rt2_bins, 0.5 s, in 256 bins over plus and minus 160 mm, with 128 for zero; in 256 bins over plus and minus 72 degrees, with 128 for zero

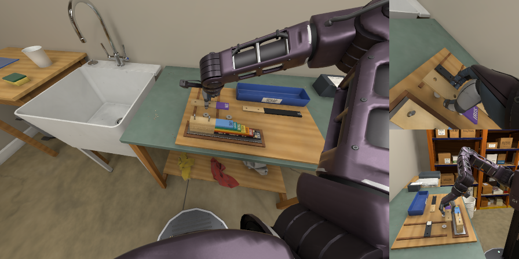R 509 -133 970, 0 0 -100, 94 -34 0, 29, tips 12 18 104, 20 59 105, 5 59 105, -8 35 48, -18 35 43. Base. Camera 125 -15 1305, 61 -11 -79, -18 -98 0

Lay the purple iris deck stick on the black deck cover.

0 205 111 85 127 128 129 209 128 128 128 128 128 128 128 128 128 128 128 128 128 128 128 128 128 128
